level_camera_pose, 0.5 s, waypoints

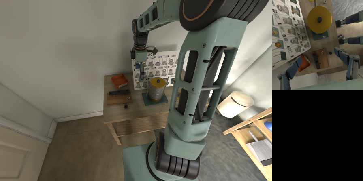R 20 451 521, 0 100 0, 18 0 -98, 125. Base. Head -10 50. Camera 692, 0 77 64, 100 0 0
R505613380500600500518500402125 B500500500 E500500

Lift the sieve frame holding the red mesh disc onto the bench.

R533609376500600499518499402125
